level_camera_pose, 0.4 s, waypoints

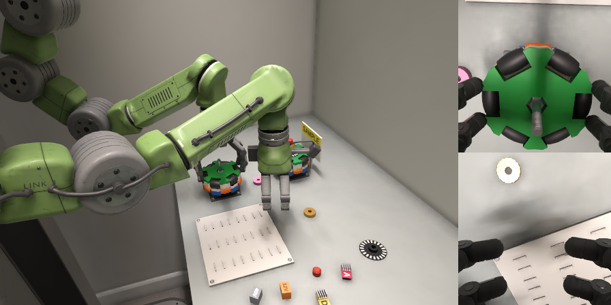R 60 437 517, 0 100 0, -11 0 -99, 48, tips 18 -32 131, 18 32 131, -18 32 131, -18 -32 131. L -68 440 659, 0 100 0, -97 0 -24, 96, tips 18 58 148, 18 -54 147, -18 -54 147, -18 58 146. Base. Camera 513, -5 51 86, 99 10 0
R515609379500600500489500401048t500500500i500500500m500500500r500500500 L483610415500600500403500476096t500500500i500500500m500500500r500500500 B500500500

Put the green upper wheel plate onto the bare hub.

R522607375500600500489500401047t500501499i500500501m500499500 L483610415500600500403500476098t500501500i500499500m500499500r500501500
